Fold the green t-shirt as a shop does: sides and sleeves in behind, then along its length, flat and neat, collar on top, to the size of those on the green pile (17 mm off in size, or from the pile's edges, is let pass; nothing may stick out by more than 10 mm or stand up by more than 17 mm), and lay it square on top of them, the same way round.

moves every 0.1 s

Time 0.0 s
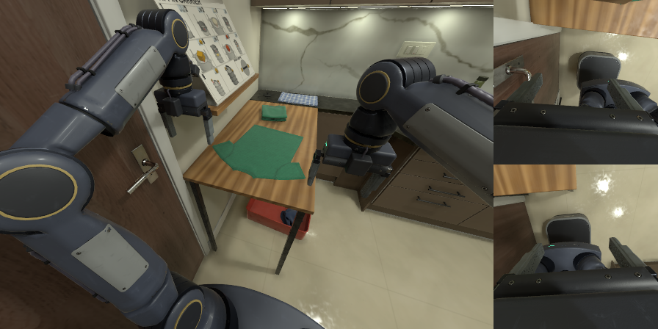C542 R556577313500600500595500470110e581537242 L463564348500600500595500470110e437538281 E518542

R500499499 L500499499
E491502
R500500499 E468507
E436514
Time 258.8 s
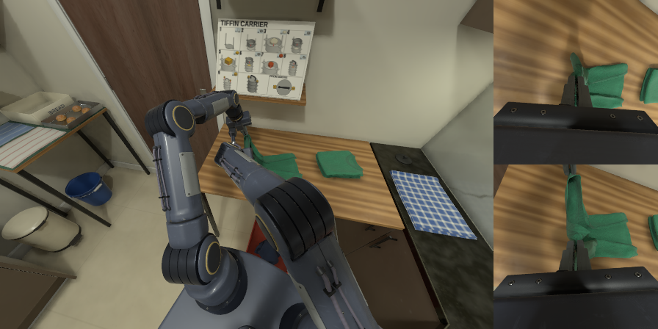C549 R499634378523571567595470499005e519559274 L500635419531592524595468499003e455560335 E529549

R478510499500500495500 L479510499500500493500
R480511499500500495500 L479511499500500493500
R480512498500499496500 L480511499500500493500
R481514498500499497500 L481513499500500493500
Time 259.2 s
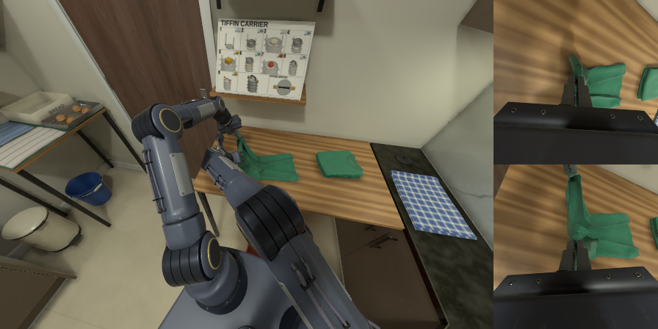C549 R490640378528569567593463500005e511567276 L491641420541588524591458499003e447562334 E529549

R481516499500500497500 L481516498500500494500
R481517499501500497500 L482518498500500494500
R483518498501500497500 L483518499500500493500
R485518498500500497500 L484518499500500494500
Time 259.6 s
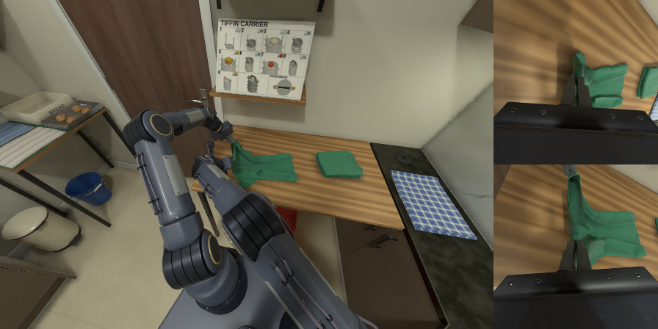C549 R482648378531568567591459499005e505576278 L483649420549584524586450500003e439567335 E529549

R485519499500500498500 L485518499500500494500
R487518499500500498500 L487517499500500494500
R488518499 L488518499500500495500
R489518499500500498500 L489517499501500495500
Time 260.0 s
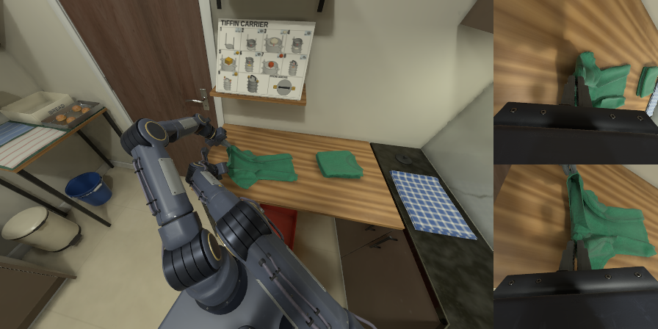C549 R476657378533567566590456499005e501587279 L477658420556580523582443499003e432574336 E529549

R491517498 L491517498501500494500
R492517498501499499500 L491517498500500494500
R493517499501499499500 L493517499500500494500
R494516499500500498500 L493516499500500495500
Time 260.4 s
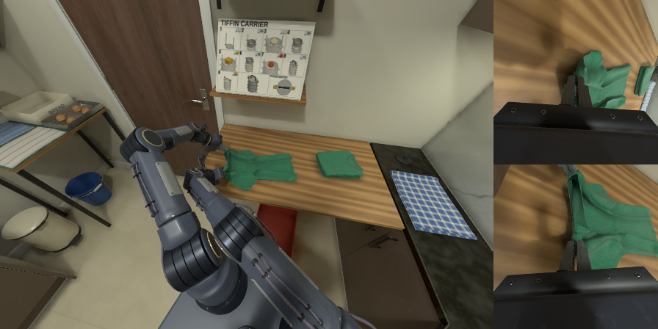C549 R473664378534566567589454500005e498596281 L474665420563574524576435499003e427583337 E529549

R494515498 L494516499500500497500
R494516498 L494515498500500498500
R495515499 L495514499
R496514499 L495514499
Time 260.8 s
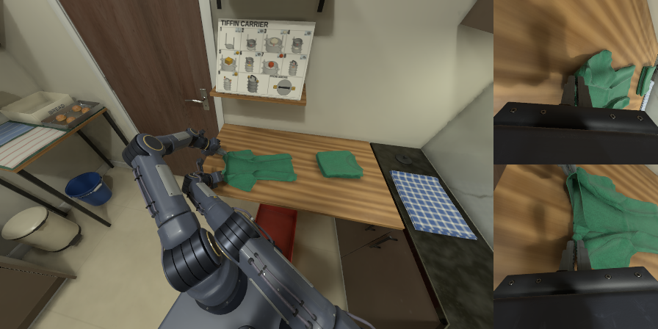C549 R470672378535566567588453499005e497605282 L471673420565572523575433499003e424589339 E529549

R497512498 L496513499
R498508498 L498507498
hold
L500499499
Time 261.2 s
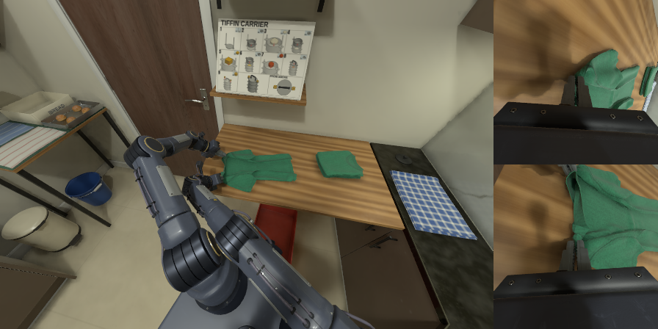C549 R469675378535566567588453499005e497610282 L470675420565572523575433499003e423592339 E529549

L500499499
hold
hold
R501498498
R502498498 L500498499
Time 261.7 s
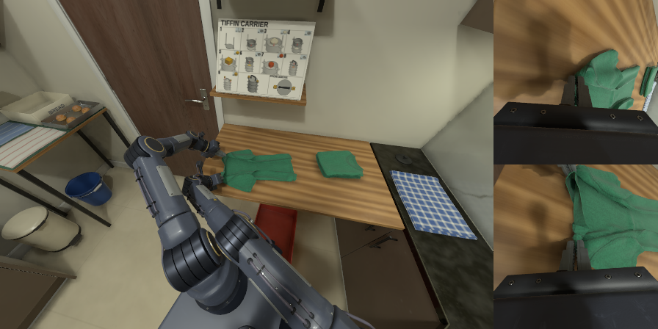C549 R469674378535566567588453500005e497610282 L470676420565572523575433499003e423592339 E529549

hold
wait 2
R500498498500500500518 L501498498500500499517
R500497498 L501497498
hold
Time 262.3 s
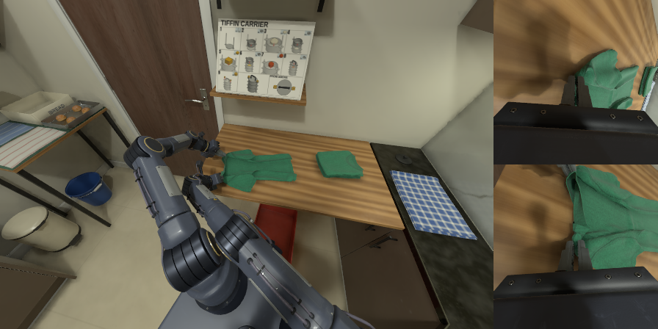C549 R469674378535566567588453500014e497609282 L470675419565572523574433500003e423592339 E529549

hold
L500498499
R501498499
R500497498500500501500 L497499499
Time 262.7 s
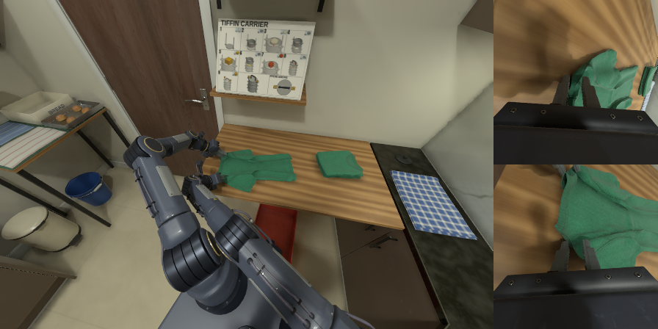C549 R469674378535566567588453500023e497609282 L470675420565572523574433500020e423592339 E529549

R499496498500500503500 L494499498
R499495498501500505500 L492499498
R499494498501500505500 L492499499e494506497
R499492499500500505500 L492499499501499501500e495504498
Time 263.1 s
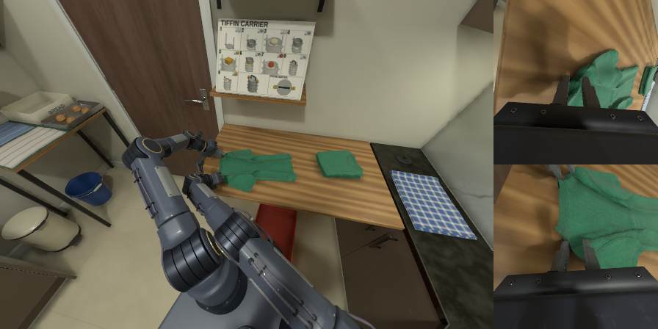C549 R468672378531567567591458499023e497604282 L467675420566572523574433500020e421593338 E529549

R499489499500500506500 L492498499
R500489499500500506500 L492496499500500502500
R499488498500500506500 L491497499
R499489498500500507500 L491497499500500502500
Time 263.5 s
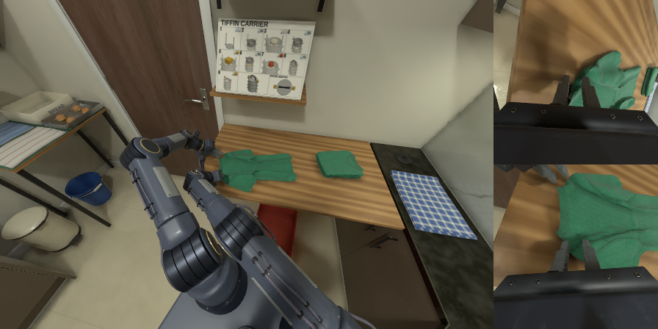C549 R468668378525570567594467499023e498597281 L463674420564573524575434500020e421592337 E529549

R500489498500500507503 L491497498500500502503
R505488498500500506500 L495490498500500504500
R510486499500500506505 L500485499500500507507
R513485499500500506500 L503481499500500508500
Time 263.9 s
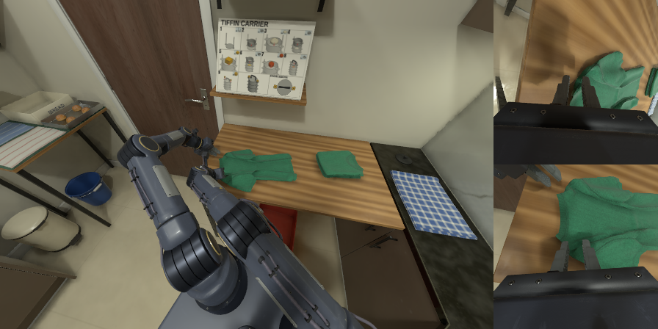C549 R469663378518572567597476499023e501588281 L461671420559577524579439500025e423587337 E529549

R513485499500500506508 L502481499500500508505
R511485498500500506500 L501481498501500508500
R512486498500500506500 L502482498501500507500
R517489498500500505500 L505483499500500506500
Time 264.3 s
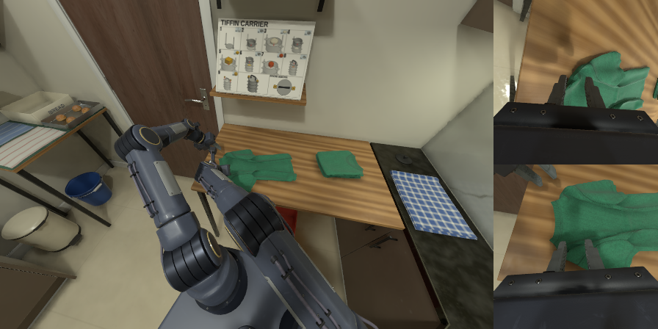C549 R474657378511574567599485500031e506578280 L461663419550583525586449499030e427578335 E529549

R523492499500500504500 L508486499500500505500
R526494499500501504500 L509487499500500505500
R526494499500501504503 L508486498500500505503
R526493498500500503500 L509485498500500505500
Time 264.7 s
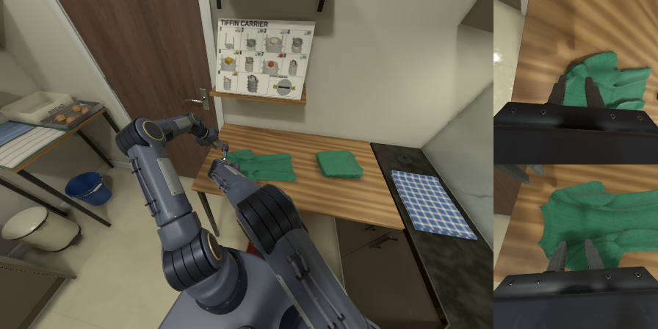C549 R485654378507574567600491499031e512570279 L464658420543587524589455500030e432572335 E529549

R527493498500500503500 L509486498500500505500
R526493499500500504500 L509486499500500504500
R525493499500500504500 L508487499500500504500
R526493498500500503500 L508486499500500505500
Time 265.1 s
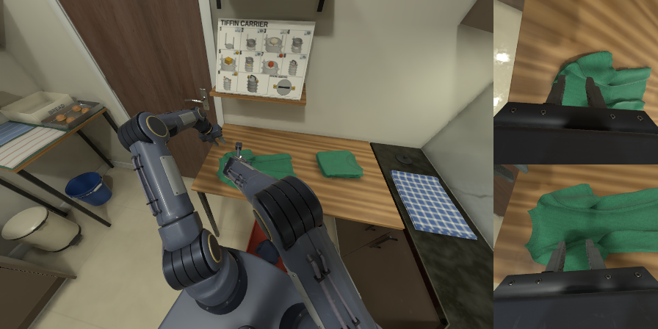C549 R496652378503574567600497499034e519563279 L468652420537589524592461500033e436567334 E529549

R524494498501500503500 L508486498500500505500
R515496499 L505491498
R505498499500500501500
hold
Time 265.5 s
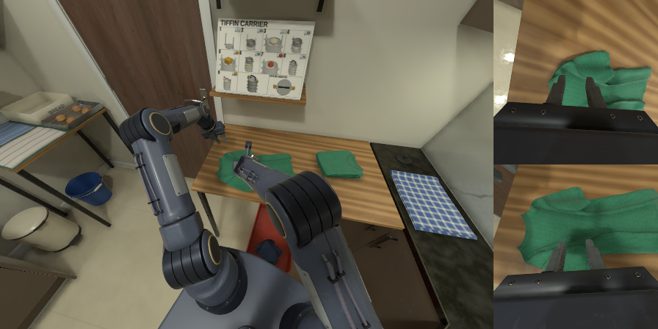C549 R502650378501574567600500499034e524560279 L470648419533591524594466500033e439565333 E529549

hold
R506498498498500500500
R513497498497500500500
R517496498496500500500
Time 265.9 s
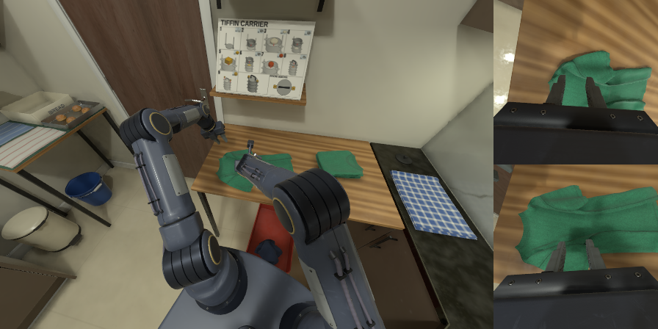C549 R505650378501576565600500499034e527559280 L470649419533591524594466500033e439565333 E529549

R519497498495500500500
R521498499494500500500
R522498499493500500497
R525498499493500500500 L502499495500502501500
